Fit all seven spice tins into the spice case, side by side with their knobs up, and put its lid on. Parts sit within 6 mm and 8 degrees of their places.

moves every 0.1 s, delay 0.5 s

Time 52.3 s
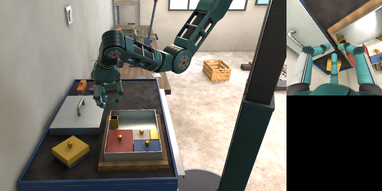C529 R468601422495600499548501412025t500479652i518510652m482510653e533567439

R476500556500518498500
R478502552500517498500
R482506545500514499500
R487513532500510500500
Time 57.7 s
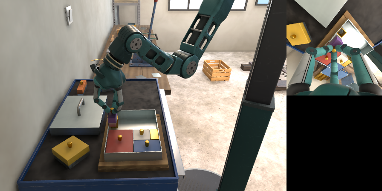C529 R477598404500600500597500524009t500486652i511506652m490506652e540573442

R500507500i494495496m507493495
R500507500i494495496m507493495
R500505500i494495497m507493496
Ri494495497m507493496
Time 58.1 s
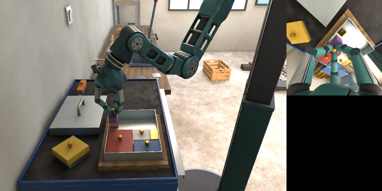C529 R477599404500600496597501525009t500486652i511506652m490506653e541574444

Ri494495497m507493496
Ri494494496m507493495
Ri494494496m507493495
R500501500i494494496m507493495
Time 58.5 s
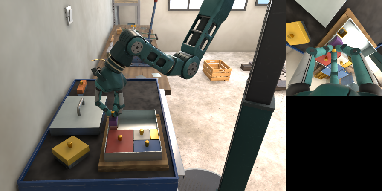C529 R477602404500600496597501524009t500486652i511506652m490506652e542575444

R500505500t500508496i494494496m507493495
R500510501i494494497m507493496
R499514501i494494497m507493496
R499515500i494494497m507493496
